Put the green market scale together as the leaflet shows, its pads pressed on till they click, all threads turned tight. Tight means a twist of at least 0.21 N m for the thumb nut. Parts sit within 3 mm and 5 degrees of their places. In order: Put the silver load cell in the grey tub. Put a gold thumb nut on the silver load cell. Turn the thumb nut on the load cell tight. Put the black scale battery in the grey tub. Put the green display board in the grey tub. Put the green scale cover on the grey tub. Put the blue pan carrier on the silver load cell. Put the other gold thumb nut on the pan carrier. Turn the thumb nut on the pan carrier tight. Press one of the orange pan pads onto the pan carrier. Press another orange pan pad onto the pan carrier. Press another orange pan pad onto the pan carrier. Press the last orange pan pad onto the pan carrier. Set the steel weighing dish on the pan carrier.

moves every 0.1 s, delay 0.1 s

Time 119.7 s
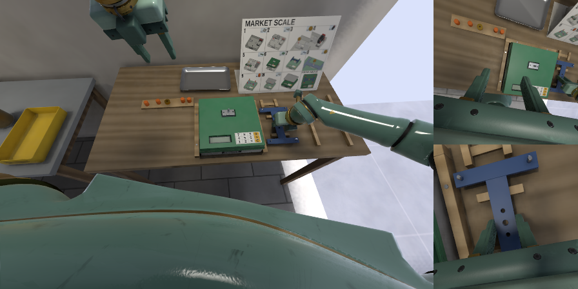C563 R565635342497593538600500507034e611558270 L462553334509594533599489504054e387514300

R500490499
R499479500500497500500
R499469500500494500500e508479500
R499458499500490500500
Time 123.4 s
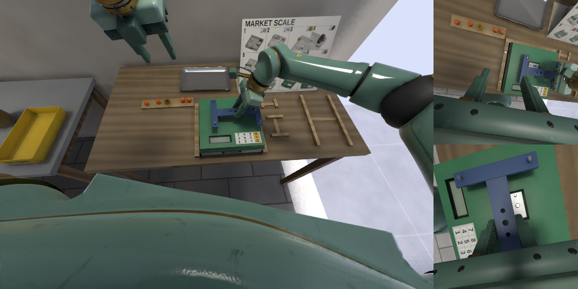C563 R514612341463593497492500600034e585546292 L462554334509594533599489504054e387514300

R495501504
R491502507500500501500
R489502509
R490502509
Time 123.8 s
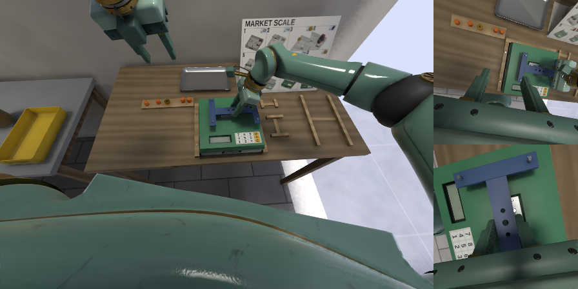C563 R512612342462592497492500600034e582547293 L462554334509594533599489504054e387514300

R492502508
R494501506
R495500504
R497500502
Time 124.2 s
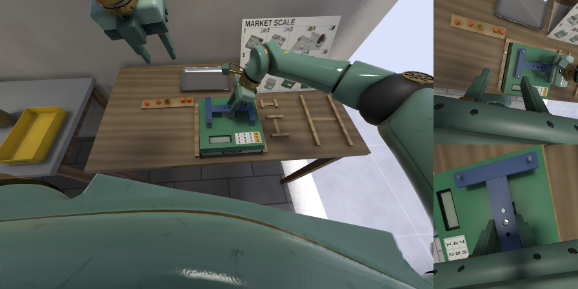C563 R508613346462592497492500600034e576547294 L462554334509594533599489504054e388514300

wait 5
R500500499
hold
hold
R500501499
R500503499
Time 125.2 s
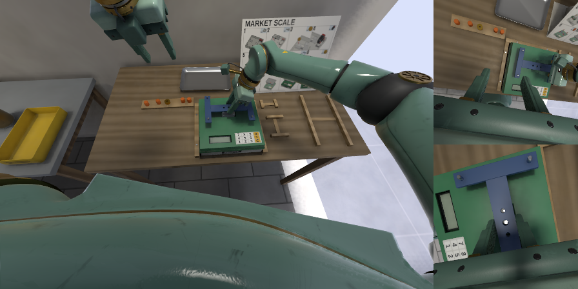C563 R507613347462592497492500600034e575547295 L462554334509594533599489504054e387514300

R500505499
R500505500
R500504500
R500504499
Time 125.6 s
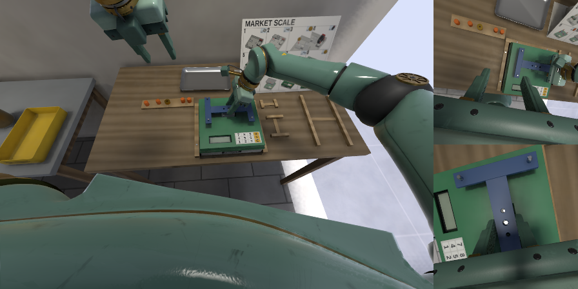C563 R507614346462592497492500600034e575548295 L462554334509594533599489504054e387514300

R500505499
R501506500
R500506500
R500506499
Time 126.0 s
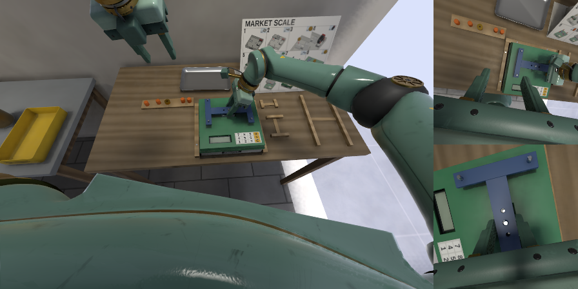C563 R508617347462592497492500600034e574549294 L462554334509594533599489504054e387514300

R500505499
R500505499
R500504499
R500505499
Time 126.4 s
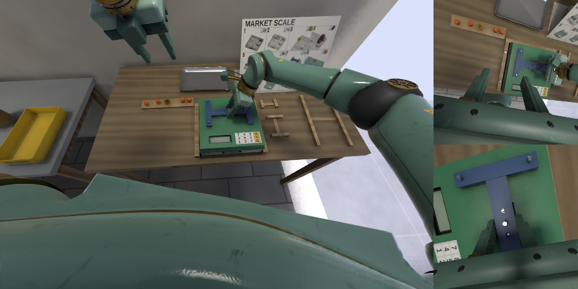C563 R508619347462592497492500600034e574551294 L462554334509594533599489504054e387514300

R500500500500500500500
hold
hold
hold
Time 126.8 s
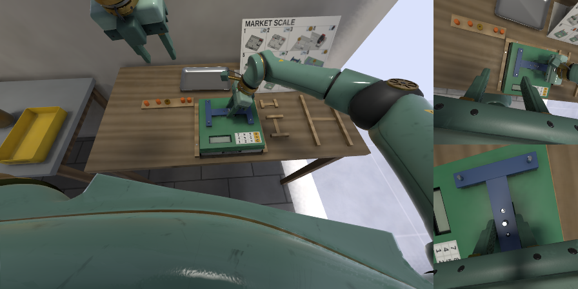C563 R508619347462592498492499600034e574551294 L462554334509594533599489504054e387515300

hold
R500500499
R500501499500500500510
hold
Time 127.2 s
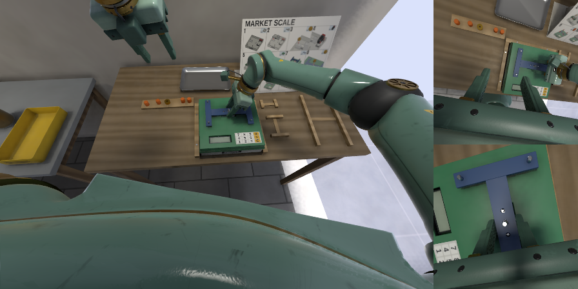C563 R508619347462592498492500600034e574551294 L462554334509594533599489504054e387514300

hold
hold
R500500499
R502496499 L499504501500499500500
R504491500 L497508504500498500500
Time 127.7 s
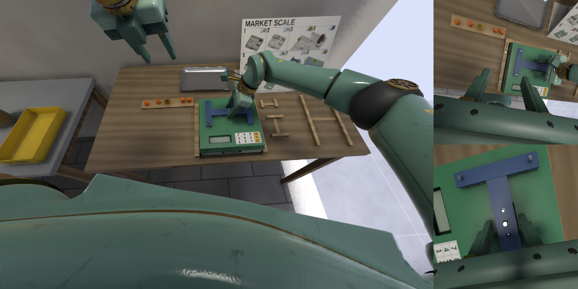C563 R508619346462592497492500600044e574551294 L462554334509594533599489504054e388514300

R510484500501500499500 L493515510500495500500
R518478499502501497500 L490523515500493500492
R531475496505502494500 L486532520500491500500
R542476493508502491500 L484538524500489500500
